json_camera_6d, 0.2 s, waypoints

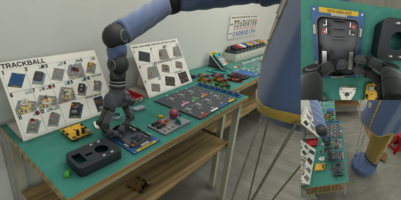R -129 126 929, -6 96 27, -69 16 -70, 14, tips 0 -19 159, 15 18 160, -15 17 161. Camera 483, 3 -92 -38
{"arm": {"position": [-0.129, 0.126, 0.929], "rotation": [0.718, 0.225, -0.659, -0.694, 0.156, -0.703], "gripper": 0.014, "thumb": [0.000, -0.019, 0.159], "index": [0.015, 0.018, 0.160], "middle": [-0.015, 0.017, 0.161]}}

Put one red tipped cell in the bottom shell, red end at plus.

{"arm": {"position": [-0.129, 0.120, 0.926], "rotation": [0.718, 0.230, -0.657, -0.693, 0.150, -0.705], "gripper": 0.014, "thumb": [0.000, -0.018, 0.159], "index": [0.015, 0.018, 0.160], "middle": [-0.015, 0.018, 0.161]}}
